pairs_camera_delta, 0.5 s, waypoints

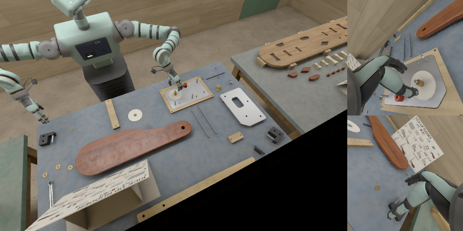R -667 -4 832, 3 52 85, 60 68 -43, 81, tips 14 -10 104, 17 88 105, 3 88 106. L 8 -176 989, 3 52 86, -80 -50 33, 55, tips 13 -5 105, 18 -73 106, 3 -73 106. Base. Camera 845, -3 -52 -85

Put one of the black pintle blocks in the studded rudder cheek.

R: position x=-20 y=+33 z=+10 rotation rx=-0.4 ry=-10.7 rz=-17.4 grip=-23 thumb thumb_x=-1 thumb_y=+15 thumb_z=+1 index index_x=+1 index_y=-13 index_z=+1 middle middle_x=+0 middle_y=-13 middle_z=+0 | L: position x=+0 y=+0 z=+0 grip=+1 thumb thumb_x=+0 thumb_y=+0 thumb_z=+0 index index_x=+0 index_y=+0 index_z=+0 middle middle_x=+0 middle_y=+0 middle_z=+0 | base forward=+0 left=+0 turn_left=+0.0
